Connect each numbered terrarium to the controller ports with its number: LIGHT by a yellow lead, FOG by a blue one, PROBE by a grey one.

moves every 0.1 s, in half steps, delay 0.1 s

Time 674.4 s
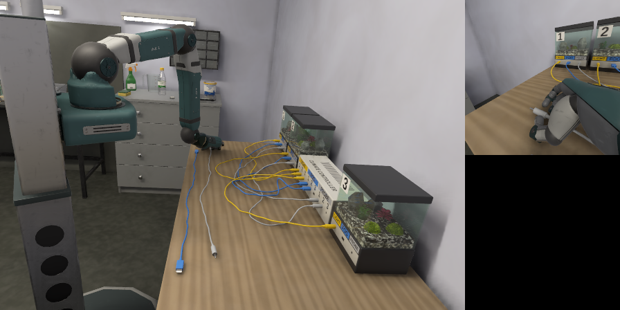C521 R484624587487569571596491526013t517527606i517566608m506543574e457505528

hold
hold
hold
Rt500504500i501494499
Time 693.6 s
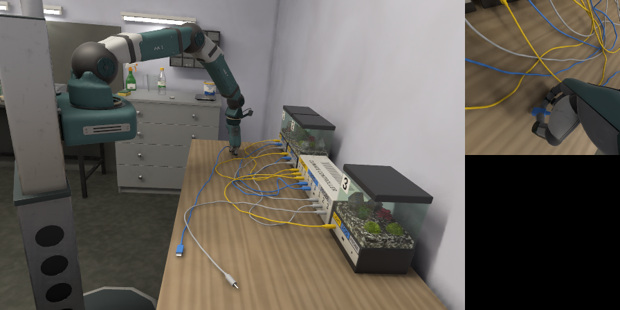C521 R508621580483581556518558421004t517533607i518559609m506546561e465503522

Rt501504498i501496498
Rt501499500i501501500m500501500
Rt500496501i500503500m500500499
R500498500t500494501i500505500
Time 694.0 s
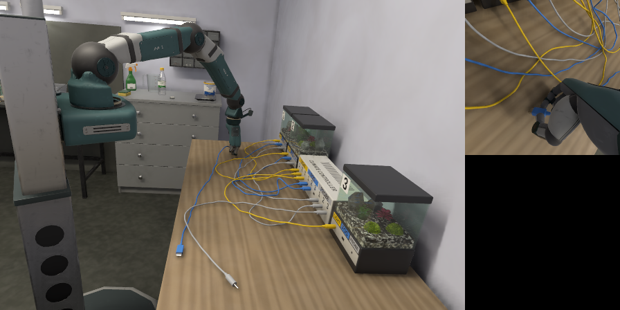C521 R508621580483581556518558421006t517532607i518560610m506546562e464503522

R500490500t500492500i500508498m500498505
R498482498t500497499i499505498m500498507
R493468493502496500500t500500499m500497508
R487460486506488497500i499500500m500499508
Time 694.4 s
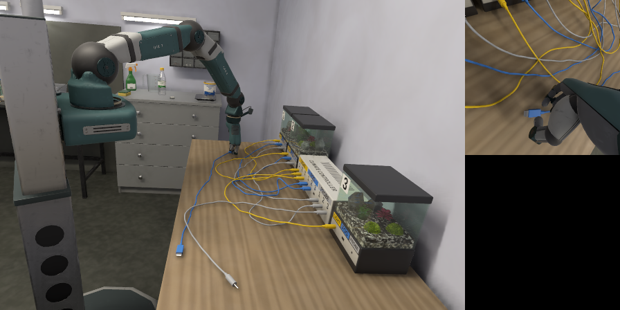C521 R507618580483581556518558421015t517526607i518567608m506544566e464502521

R469462467510474490500i500499500m500500506
R452468450515462485500m500501504
R439472436518452478500m500501502
R434474431519446474500
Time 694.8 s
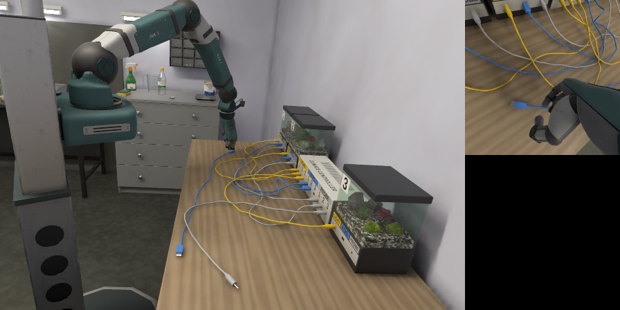C521 R500610572478577559539563433013t517527606i518566608m506543573e461487517

R431472428517446470500m500500501
R429468428514446469500
R430462430512446467500
R430458432510448466500
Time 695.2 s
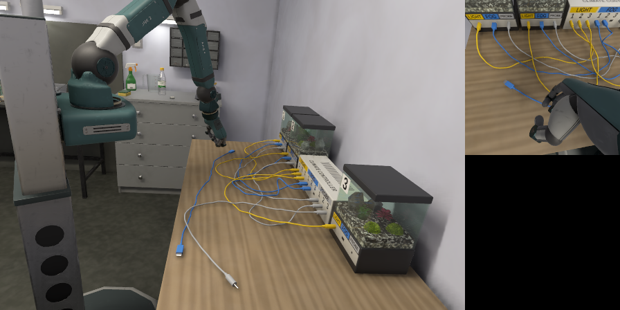C521 R485604557471576558574556464013t517527606i518566608m506544574e454470508

R431458436507452464500
R436460443505456464500
R451470458503466473500
R467480476503480483500
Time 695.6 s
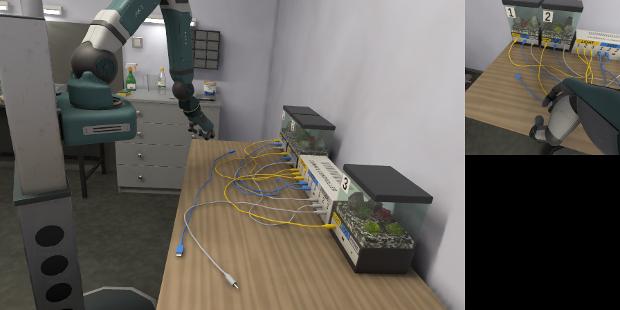C521 R472595543472580553594535496013t517527606i518566608m506544574e447459500

R482492489500490492500
R493498497
R498500500
hold
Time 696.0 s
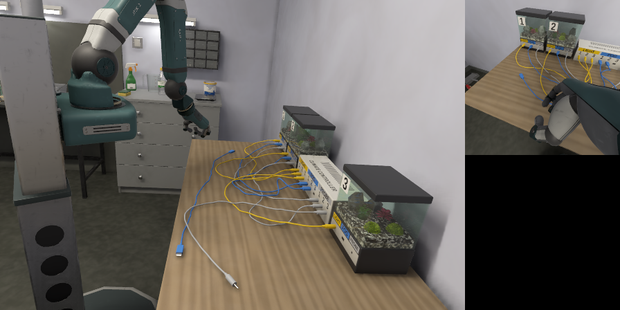C521 R469593541473582551595530503013t517527606i518566608m506544574e445457498

hold
B500500502
B500500508
B500500517
B500500527
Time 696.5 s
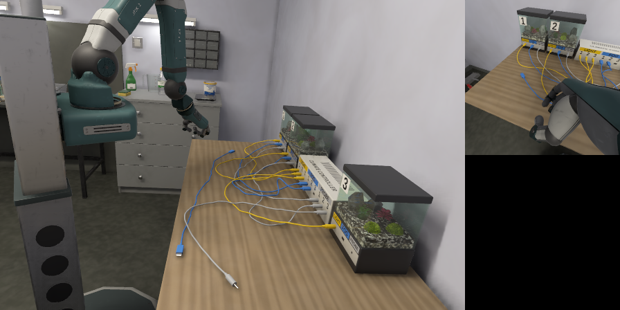C521 R468593542472582551595530504013t517527606i518566608m506544574e444457498

R498500500 B500500536
B500500544
B500500552
B500500559
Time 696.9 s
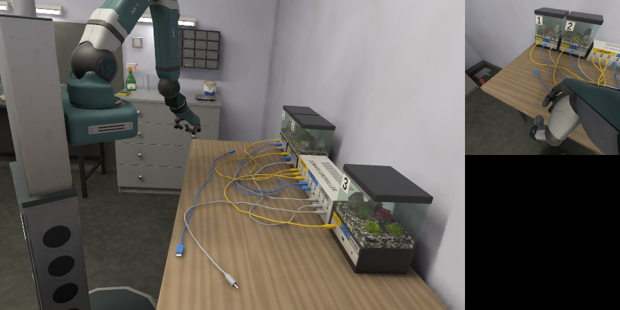C521 R456593549467582547594530515013t517527606i518566608m506544574e439457503

R498500500 B500500565
B500500570
B500500575
B500500579
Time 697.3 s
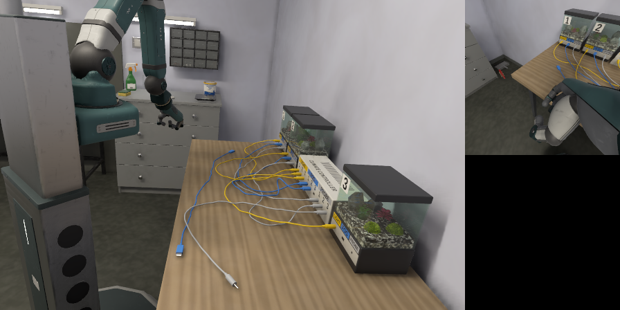C521 R436593559458581540589530533013t517527606i518566608m506544574e428457509

B500500581
B500500583
B500500584
B500500583
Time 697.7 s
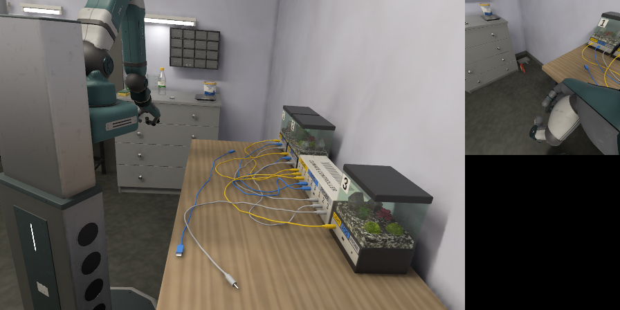C521 R408593564450582528579530554013t517527606i518566608m506544574e413457515

B500500581
B500500579
B500500576
B500500570
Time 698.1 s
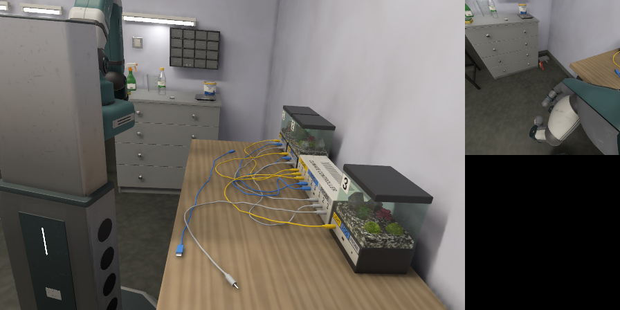C521 R381593563444582516564530571013t517527606i518566608m506544574e397457516

B500500565
B500500559
B500500552
B500500543
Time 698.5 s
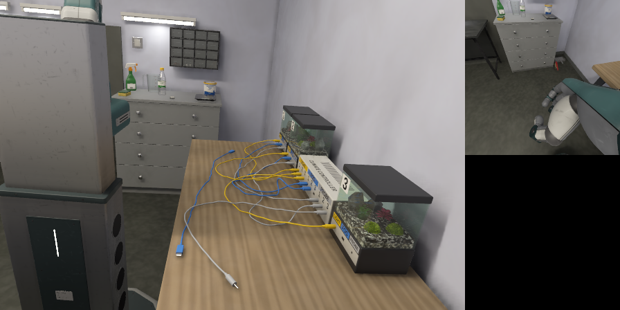C521 R360593558442582505549530582013t517527606i518566608m506544574e384457515

B500500535
R501500502 B500500527
B500500518
B500500509
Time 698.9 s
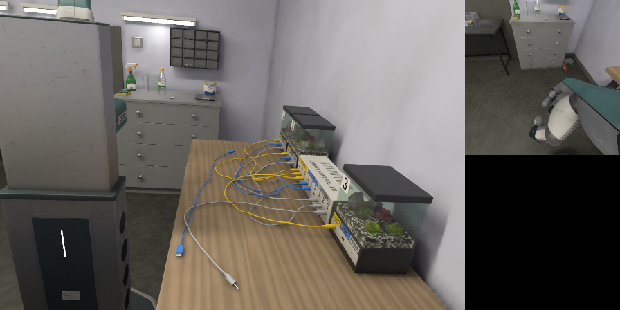C521 R350593554442582499541530586013t517527606i518566608m506544574e377457513

B503500502
B509500498
B518500497
R500500503500500500500 B526500496
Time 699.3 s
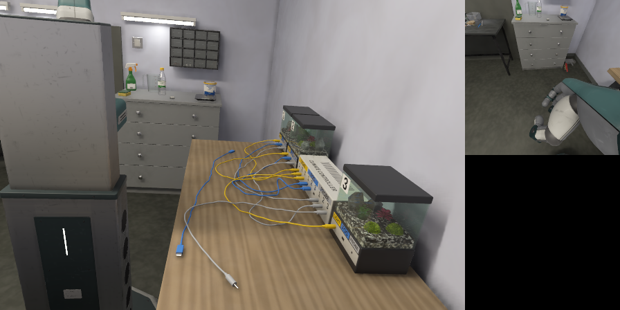C521 R349593556442582499540530586013t517527606i518566608m506544574e376457514

B534500495
B542499494
B549499493
B554499494
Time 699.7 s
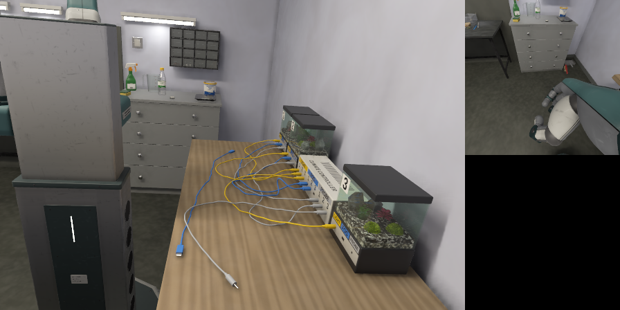C521 R349593572442582500542530586013t517527606i518566608m506544574e376457528

B559500494
R500500500 B564499493
B568499490
B570499491
